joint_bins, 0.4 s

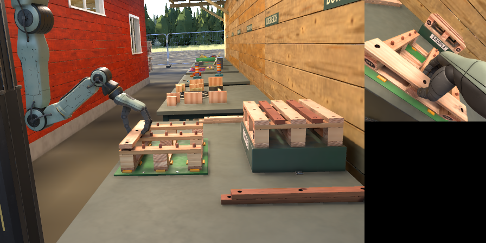R joints 14 -11 137 6 -89 -8, 457 -52 118, 0 0 -100, 100 -7 0, 44, tips 19 24 148, 27 88 150, 5 87 150, -16 85 146. Torso joints 692. Base. Camera 583 -1443 459, 5 97 -22, 100 -6 -5

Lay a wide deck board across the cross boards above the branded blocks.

128 124 122 128 138 127 64 129 128 129 128 128 128 128 128 128 128 128 128 128 128 128 128
